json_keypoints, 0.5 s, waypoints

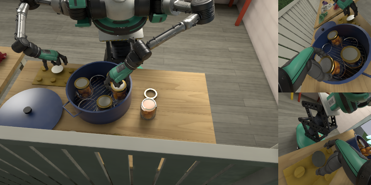R 252 -390 56, 0 0 -100, -35 94 0, 87, tips 15 -5 124, 24 98 126, 6 98 125, -10 40 66, -22 39 60. L 509 -45 152, -1 0 -100, -16 99 0, 66, tips 15 -6 125, 23 -87 126, 7 -88 125, -10 -43 56, -22 -42 51. Base. Camera 1079 -38 854, -58 9 -81, 13 99 2
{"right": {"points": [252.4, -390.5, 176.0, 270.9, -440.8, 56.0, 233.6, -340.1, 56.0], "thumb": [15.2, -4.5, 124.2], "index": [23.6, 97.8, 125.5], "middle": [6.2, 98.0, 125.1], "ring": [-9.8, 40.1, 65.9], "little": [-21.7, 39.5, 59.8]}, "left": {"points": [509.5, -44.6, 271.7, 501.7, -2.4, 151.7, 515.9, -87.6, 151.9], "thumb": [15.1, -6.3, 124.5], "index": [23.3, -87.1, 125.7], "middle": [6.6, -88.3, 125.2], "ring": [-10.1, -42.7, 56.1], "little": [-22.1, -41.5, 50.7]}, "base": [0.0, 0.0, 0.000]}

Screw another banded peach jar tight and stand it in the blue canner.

{"right": {"points": [251.9, -390.2, 176.5, 270.5, -440.6, 56.6, 233.2, -339.9, 56.5], "thumb": [15.0, -5.3, 124.5], "index": [24.0, 98.2, 125.4], "middle": [6.3, 98.5, 125.1], "ring": [-9.8, 40.2, 65.6], "little": [-21.4, 39.5, 59.0]}, "left": {"points": [509.1, -44.7, 275.0, 502.7, -10.0, 154.9, 514.4, -80.3, 155.1], "thumb": [19.1, -55.1, 111.5], "index": [21.2, -64.0, 122.6], "middle": [6.6, -62.2, 118.2], "ring": [-10.7, -42.5, 55.9], "little": [-21.3, -41.6, 51.6]}, "base": [-0.2, -0.6, 0.000]}
